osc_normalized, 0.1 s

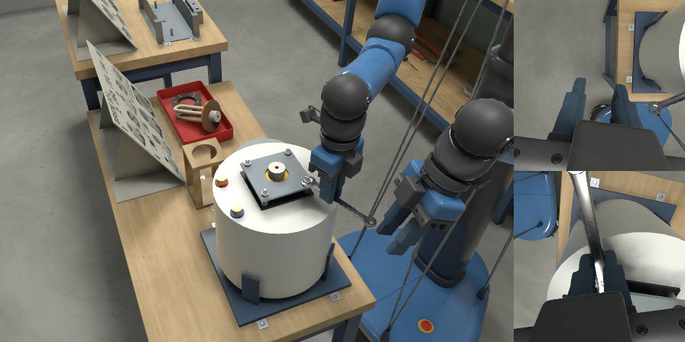R 484 43 1004, 0 0 -100, 98 22 0, 13. L 516 227 1083, 36 -12 -93, -32 -95 0, 30. Base. Camera 955 526 1691, -38 -61 -69, -85 52 1

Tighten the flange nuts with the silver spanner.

[0.016, 0.002, 0.000, -0.001, 0.000, -0.065, 1.00, 0.000, 0.000, 0.000, 0.000, 0.000, 0.000, 0.37, 0.000, 0.000, 0.000]
